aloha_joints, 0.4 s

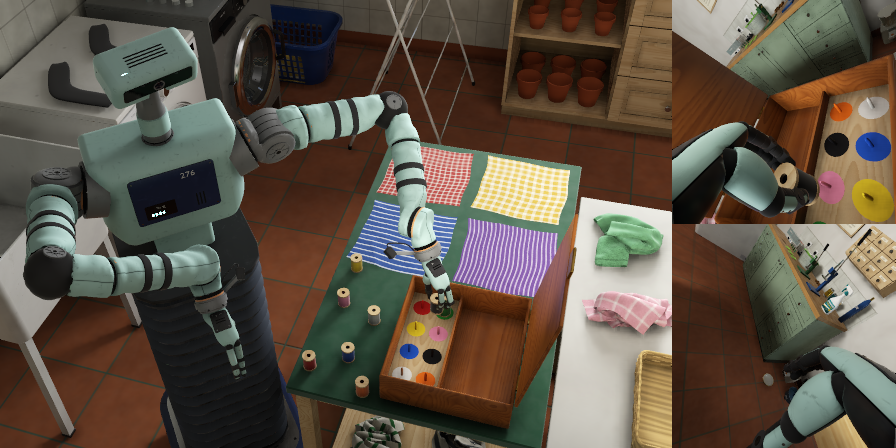R joints 103 33 -99 118 -150 90 -91, 404 4 270, 0 0 -100, 100 0 0, 81, tips 13 -10 103, 18 89 104, 3 90 105. L joints -13 87 -16 109 55 -39 61, 362 500 145, 0 0 -100, -98 -19 0, 24, tips 13 -19 105, 18 -54 106, 3 -57 105. Torso joints 365. Base. Camera 1386 -110 1550, -68 25 -69, 39 92 -5
[-0.223, 1.521, -0.281, 1.895, 0.961, -0.679, 1.073, 0.30, 0.013, -0.019, 0.105, 0.018, -0.054, 0.106, 0.003, -0.057, 0.105, 1.797, 0.572, -1.728, 2.052, -2.623, 1.568, -1.583, 1.00, 0.013, -0.010, 0.103, 0.018, 0.089, 0.104, 0.003, 0.090, 0.105, 0.365, 0.000, 0.000, 0.000]

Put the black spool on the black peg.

[0.072, 1.460, -0.483, 1.796, 1.190, -0.656, 0.683, 0.11, 0.014, -0.030, 0.102, 0.017, -0.046, 0.104, 0.003, -0.054, 0.104, 1.797, 0.572, -1.727, 2.053, -2.623, 1.568, -1.583, 1.00, 0.013, -0.010, 0.103, 0.018, 0.089, 0.104, 0.003, 0.090, 0.105, 0.365, 0.000, 0.000, 0.000]
